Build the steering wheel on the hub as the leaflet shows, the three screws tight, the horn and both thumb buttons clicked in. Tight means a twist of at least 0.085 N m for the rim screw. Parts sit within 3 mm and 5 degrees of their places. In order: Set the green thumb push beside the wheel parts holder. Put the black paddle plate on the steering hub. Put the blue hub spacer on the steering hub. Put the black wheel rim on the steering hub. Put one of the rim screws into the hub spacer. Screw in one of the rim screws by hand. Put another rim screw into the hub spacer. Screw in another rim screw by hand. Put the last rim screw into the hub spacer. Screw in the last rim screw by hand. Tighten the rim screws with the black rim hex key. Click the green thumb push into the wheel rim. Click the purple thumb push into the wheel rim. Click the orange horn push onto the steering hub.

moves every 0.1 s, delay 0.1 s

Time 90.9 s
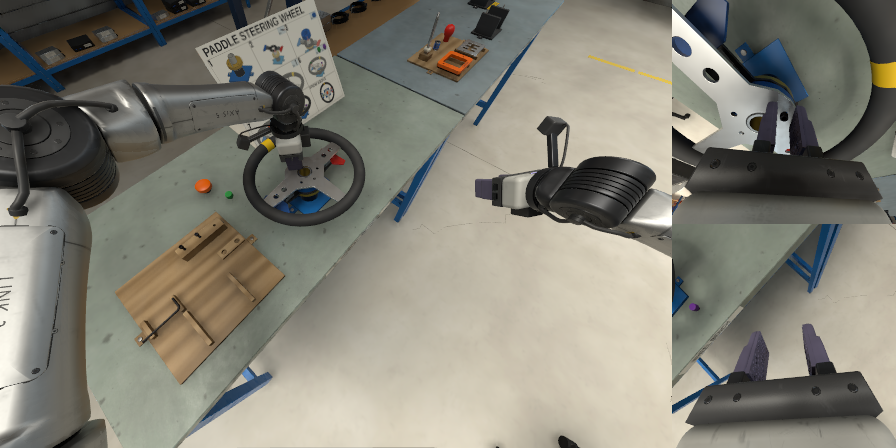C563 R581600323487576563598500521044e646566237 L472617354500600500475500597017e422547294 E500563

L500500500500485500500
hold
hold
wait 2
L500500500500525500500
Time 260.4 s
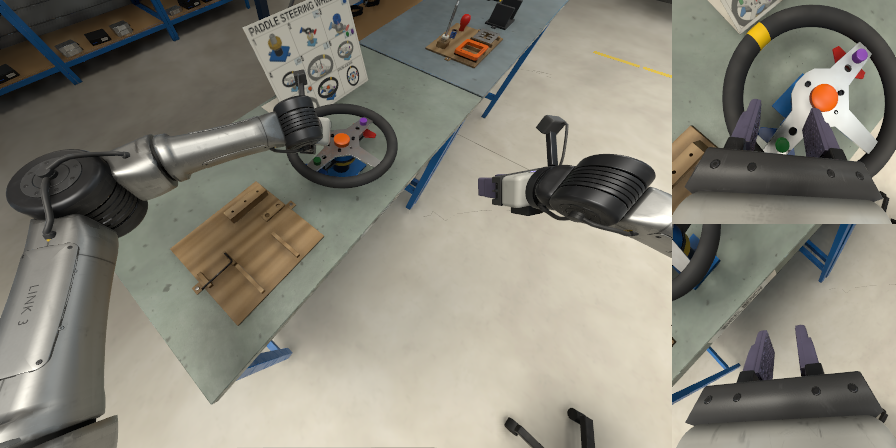C563 R581600324486577563598500522029e646568238 L483606366507574567599500490053e413568294 E500563

L453497470499502500500
L452498469498502500500
L452496469498502500500
L453497470499502500500
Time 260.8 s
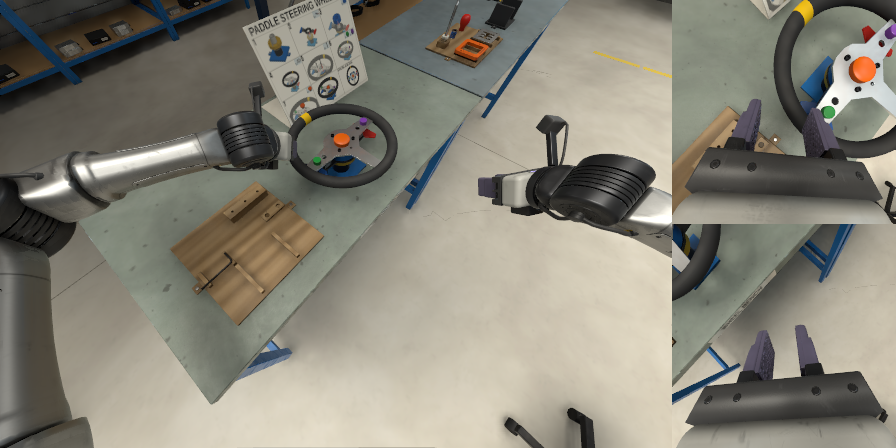C563 R581600324486577563598500522029e646568238 L464604353509575566599500487053e391566284 E500563

L453497470499502500500e455497462
L453497470499502500500e459496460
L452496470499502501500
L453497469499502501500
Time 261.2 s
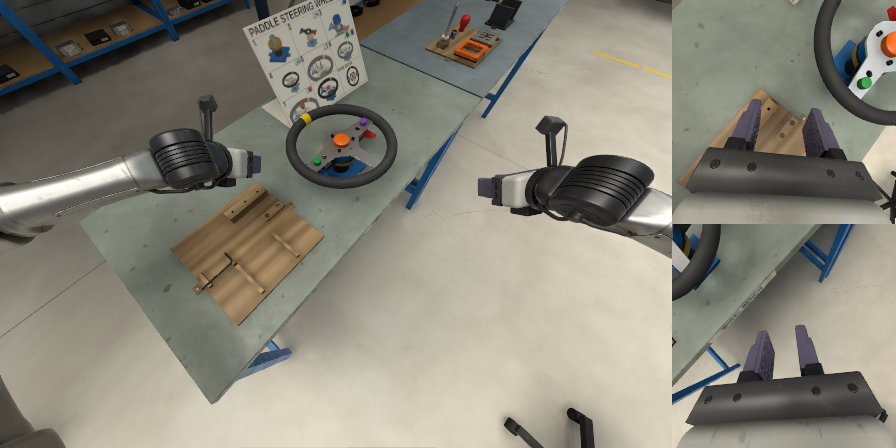C563 R581600324486577563598500522029e646568238 L444603340511575565599500484053e372565268 E500563

L454496470499502500500
L457497472498502500500
L460497475499502500500
L469498480
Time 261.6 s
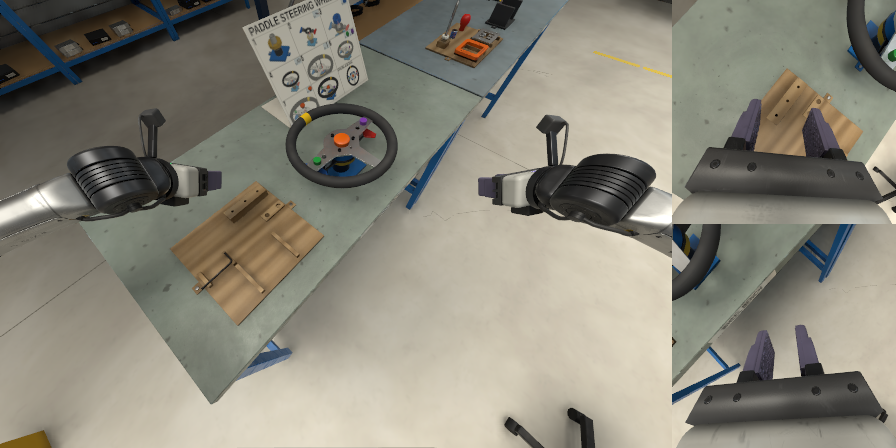C563 R581600324486577563598500522029e646568238 L425601328512576564598500481053e358566249 E500563

L478499486499501500500
L489499493
hold
hold
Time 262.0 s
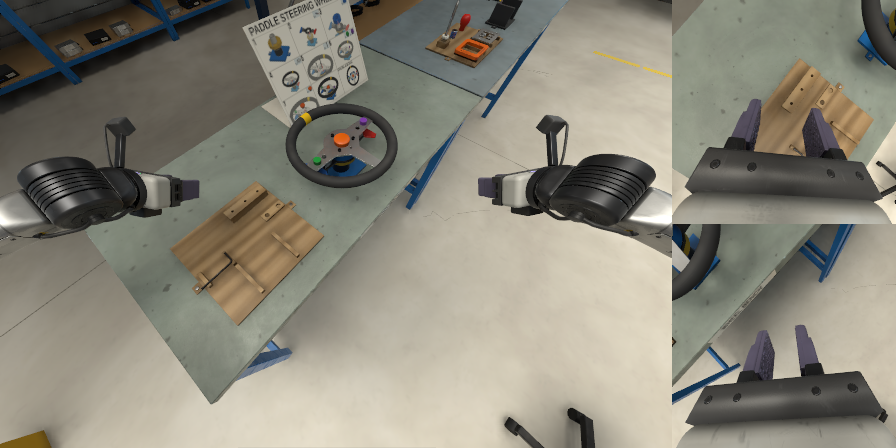C563 R581600324486577563598500522029e646568238 L417600323513576563598500479053e353567237 E500563

hold
hold
hold
hold
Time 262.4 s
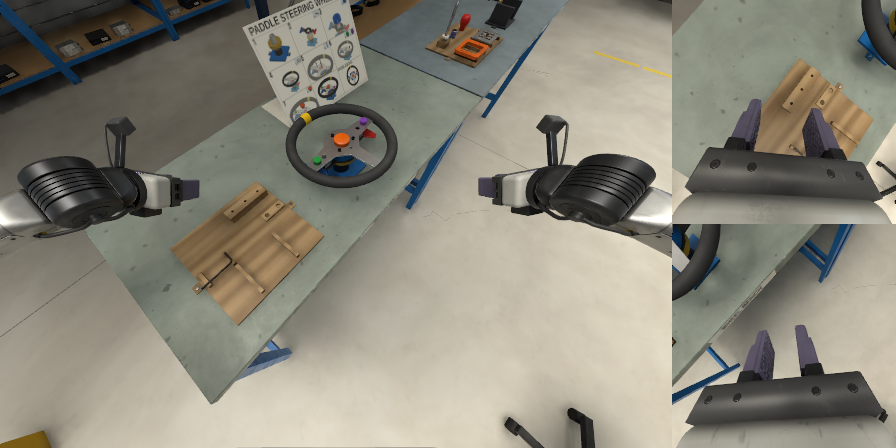C563 R581600324486577563598500522029e646568238 L417600323513577563598500479053e353567237 E500563

hold
hold
hold
hold
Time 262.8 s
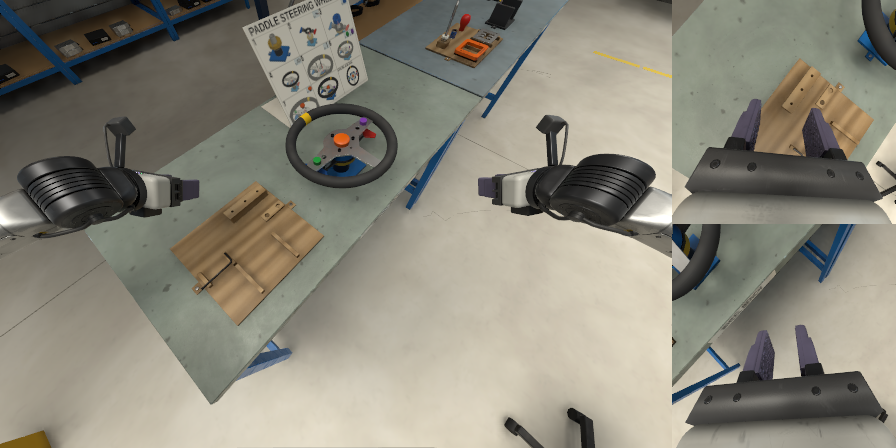C563 R581600324486577563598500522029e646568238 L418600323513577563598500480053e353567237 E500563

done
